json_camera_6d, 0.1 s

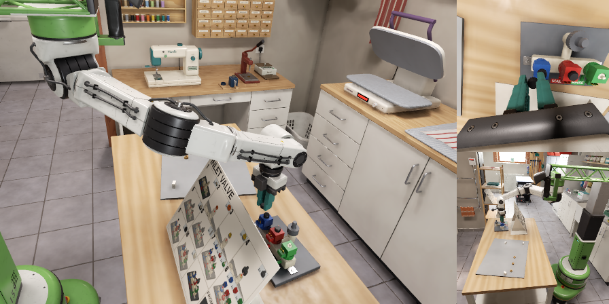R 111 159 967, -7 84 53, 65 44 -61, 18. Base. Camera 769, 7 -84 -53
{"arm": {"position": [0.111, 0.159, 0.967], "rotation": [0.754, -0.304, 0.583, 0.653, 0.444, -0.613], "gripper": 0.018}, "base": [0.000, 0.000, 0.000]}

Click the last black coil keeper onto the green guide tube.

{"arm": {"position": [0.137, 0.183, 0.926], "rotation": [0.812, -0.262, 0.521, 0.579, 0.463, -0.671], "gripper": 0.000}, "base": [0.000, 0.000, 0.000]}
